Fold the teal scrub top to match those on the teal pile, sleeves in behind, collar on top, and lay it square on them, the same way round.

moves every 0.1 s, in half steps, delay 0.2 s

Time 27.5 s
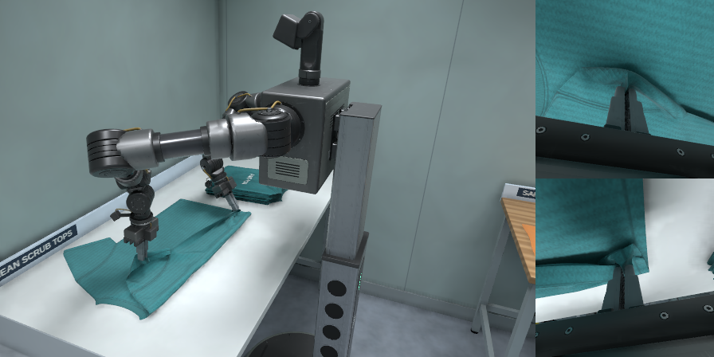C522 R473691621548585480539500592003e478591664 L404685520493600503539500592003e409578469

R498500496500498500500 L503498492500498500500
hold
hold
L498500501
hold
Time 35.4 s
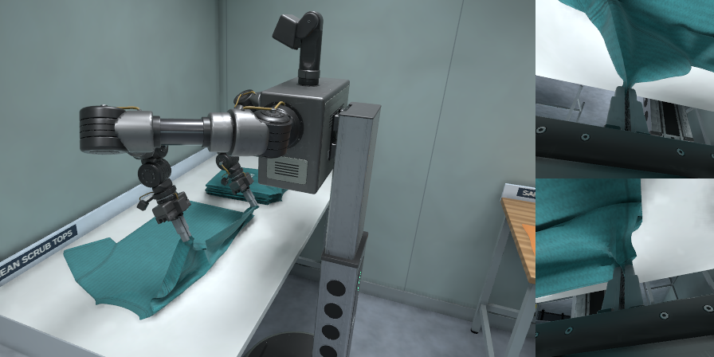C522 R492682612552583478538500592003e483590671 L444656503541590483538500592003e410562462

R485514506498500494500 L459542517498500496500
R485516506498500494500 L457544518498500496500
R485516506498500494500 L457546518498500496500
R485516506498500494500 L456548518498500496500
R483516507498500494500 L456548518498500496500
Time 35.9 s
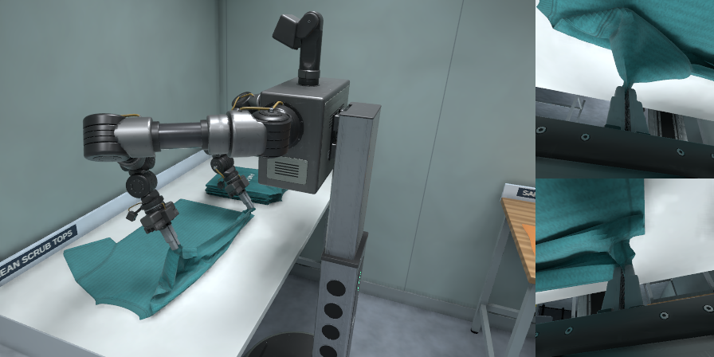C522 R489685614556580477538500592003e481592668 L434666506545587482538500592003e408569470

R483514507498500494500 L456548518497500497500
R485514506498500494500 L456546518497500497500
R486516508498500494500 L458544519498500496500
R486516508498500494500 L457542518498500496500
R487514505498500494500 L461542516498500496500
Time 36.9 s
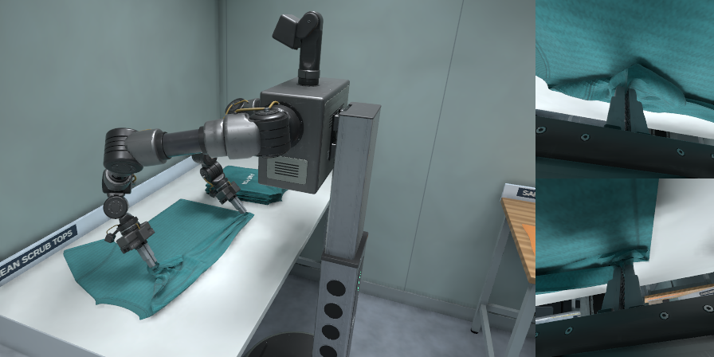C522 R482692617564573474538500593003e475597658 L414688515552583479538500592003e409586497

L485516506
hold
hold
hold
hold
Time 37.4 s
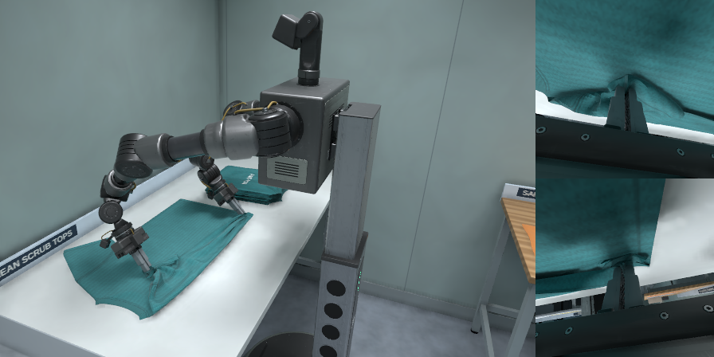C522 R480694617565571473538500593003e474599654 L409693517553582478538500592003e412592507

hold
R494500502 L493498503
R491498504 L489498505
R489496505 L485498506
R489496505500500500527 L488498507500500500527
L491498504
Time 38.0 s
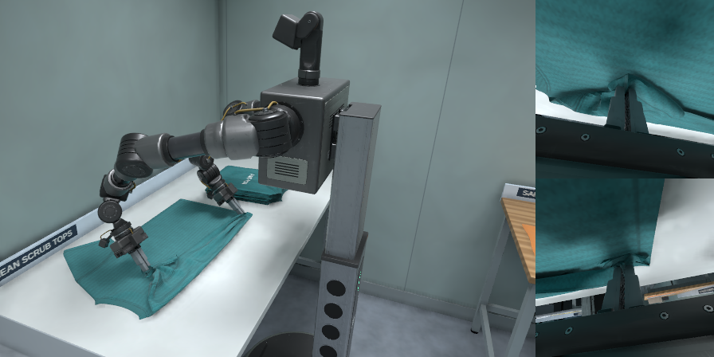C522 R479694618565571473538500592003e473598654 L408693517553582478538500592003e412593508

R496498502
L500500500
R498498501500500500510 L500498500500500500510
R493492503501500502500 L493490503501500502500
R483484507502500506500 L485482506502500504500
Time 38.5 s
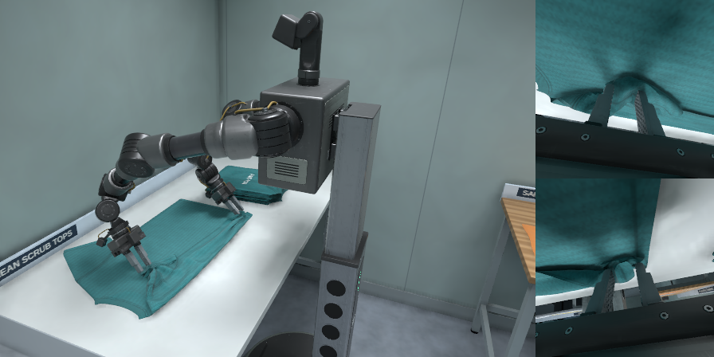C522 R478693618565571473538500592030e473598653 L406693518553582478538500592030e413593511

R478476509503500507500 L480478508502500504500
R476476510503500507500 L480478508502500506500
R472476511505500511500 L478476509504500509500
R467472514507500517500 L471472510506500515500
R459466517509500522500 L467468514508500518500
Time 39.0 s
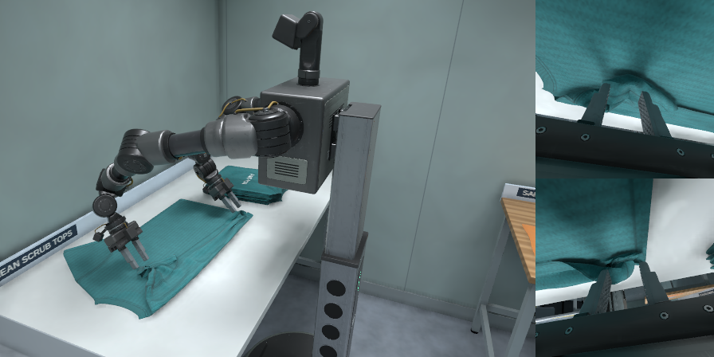C522 R474689620562574474538500592040e472594655 L403689520551584479538500592040e412590511

R452462520511500526500 L461464516509500522500
R446458522512500530500e508442529 L458458519510500524500
R445456523513500531500e507440527 L456456520513500525500
R445456523512500530500 L456456520513500525500
R448460521511500528500 L459460515510500524500
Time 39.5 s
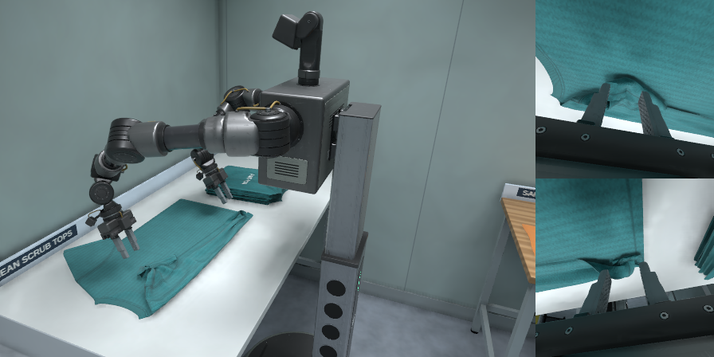C522 R463681624547586481538500593040e474583661 L394681523537592484538501592040e408579502

R454464519511500526500 L463464515509500522500
R463470515508500520500 L469472513508500518500
R479482511505500511500 L482484508
L493494503502500504500
R500500500501500502500
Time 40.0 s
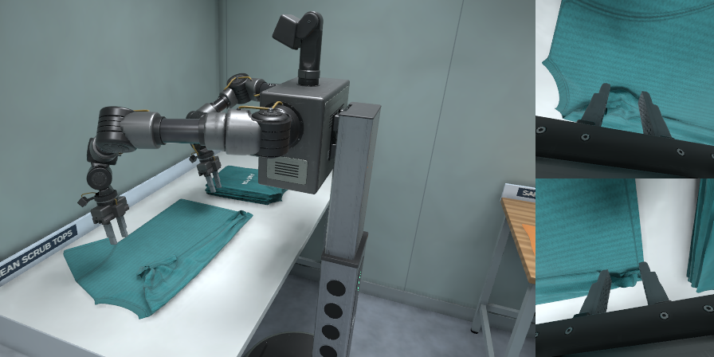C522 R451671629526596490538500593040e476572666 L384671527518598493538500592040e407570493

hold
hold
R500500500
R494502502500506500500 L496500502501500502500
R484508509503518501500 L489500505502500506500
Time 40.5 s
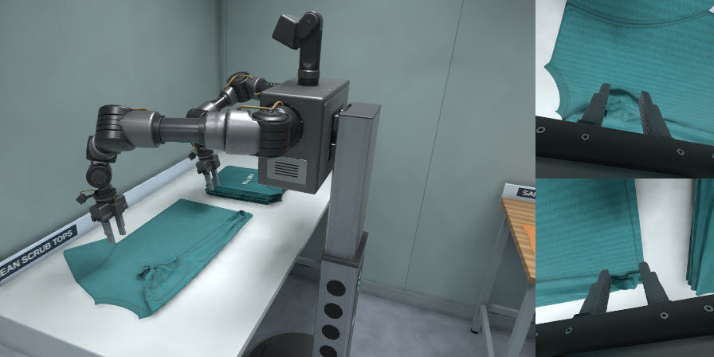C522 R450670630524597490538500592040e476571667 L383671528516598493538500592040e407569492

R475512513505528502500 L480500510504500509500
R472514516505532502500 L477500512505500511500
R472514516505532502497 L473502513505500513497
R472514516505534502500 L469502515506500515500
R473514513505534502500 L467504516507500517500e501496497
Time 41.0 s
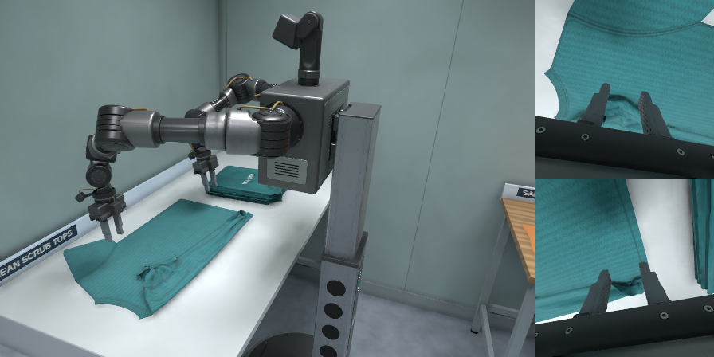C522 R446672632521597489552498585040e476573667 L380671529511599495538500592040e407569492

R473514513506532504500 L464504517507500517500
R472512516506532504500 L464504517508500518500
R472512516506532504500 L462504518508500518500
R472514516505532502500 L462506518508500520500
R472514516507532501500 L458508519508500520497
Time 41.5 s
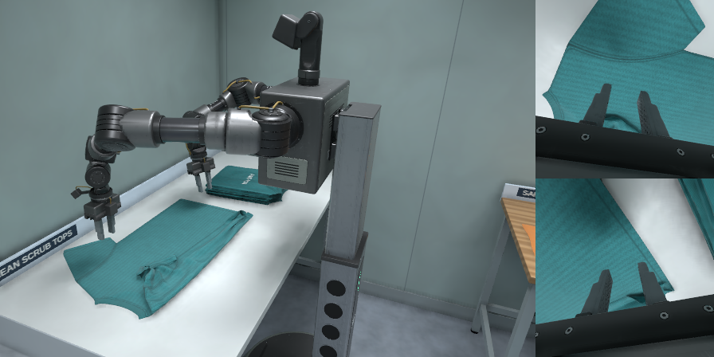C522 R439676636516598488574496567037e476577666 L372672533497600501538500592037e407569492

R472512516507532501497 L458508519508500520500
R472512516506532504500 L457508518508500520500
R472514516506532504500 L458508519510500520500
R473514518506532504500 L460510519510500520500e501526491
R472514516505532502500 L460510519509500522500e502530488
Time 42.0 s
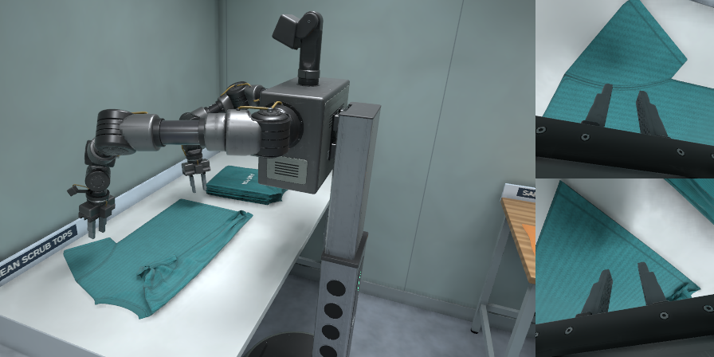C522 R432679640511599490590494544034e475581664 L362673538481598507538500592034e407572491

R472514516505532502500 L459512515509498522500
R471514514505532502500 L459514517508500520497
R472512516506532504500 L460512519508500518500
R473512518506532504497 L464516517508500518500
R473512518507532501500 L465522514508500518500
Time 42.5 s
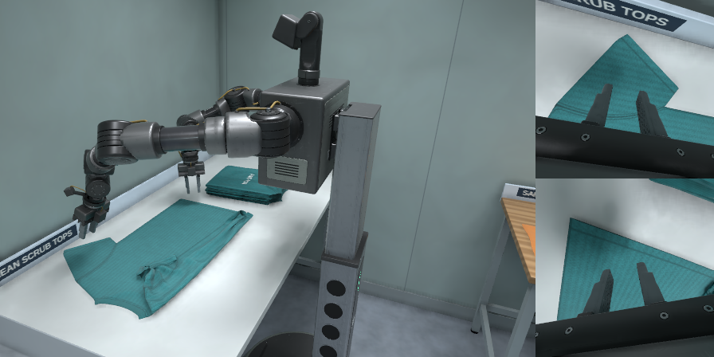C522 R425683644507599492598495517034e473585660 L351676542465592515538500593034e407578490

R472512516507532501500 L467528514507500517500
R471512514505532502500 L469530513507500517500
R472514516506532504500 L470532512506500515500
R473514518506532504500 L474532511506500515500
R473514518506532504500 L476530510505500513500
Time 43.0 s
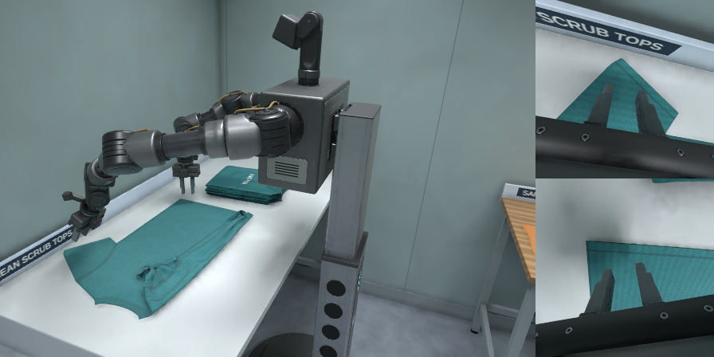C522 R418686648503600495599496489031e470589654 L343682546452585520538500593031e408586493

R473512518505532502500 L480528508505500511500
R479510511505526502500 L485520506503500507500
R488504507
L500502500
R501500502
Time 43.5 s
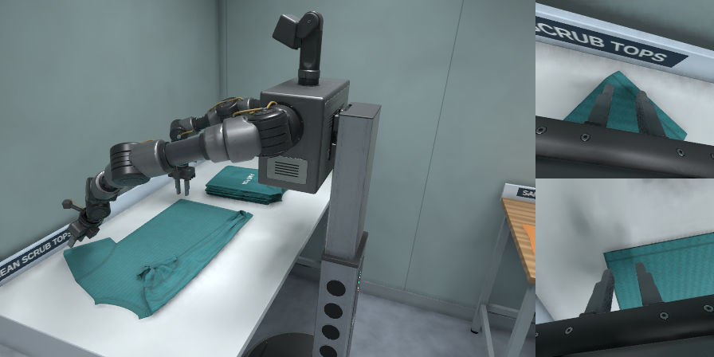C522 R412689652500600499593500463031e467594644 L337689548444579523538500593031e411595497

hold
hold
R500508500 L496506500
R500514500 L492512501
R501524502 L490520502
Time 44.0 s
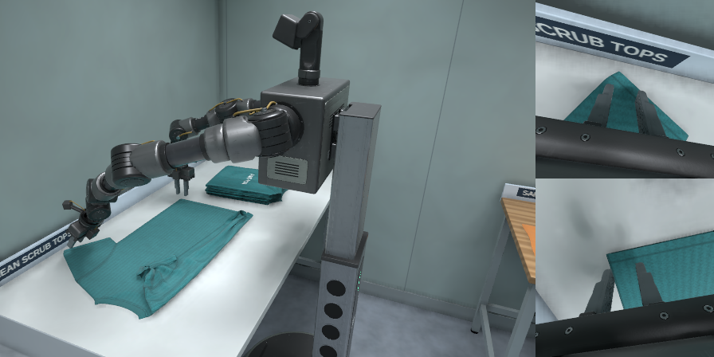C522 R411689652500600500592500462031e466594643 L337689548443579523538500593031e411596497

R499526503 L490522502
R499530503 L489526500
R500528500 L488524503
R498524501 L489522500
R499518503 L493516503
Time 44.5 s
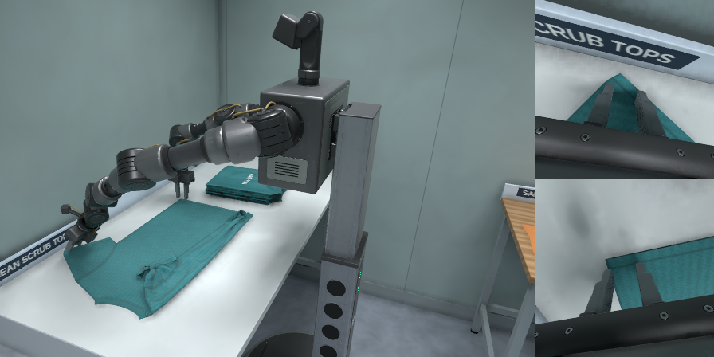C522 R411695653500600500592500462031e465600635 L334694549443579523538500593031e413601502

R500512500 L496508502
R500506500500500500497
L500506500500500500500
L500506500
hold
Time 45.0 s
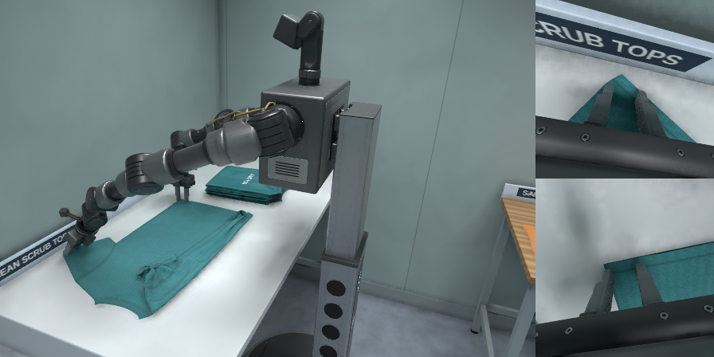C522 R411698653500600500593500462029e466603632 L333697549443579523538500593031e416606506

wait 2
R498504501500500500503
R500504500500500500497 L500506500500500500495
Re501496508
R502506499500500500494 L500506500499500498490
R504504498
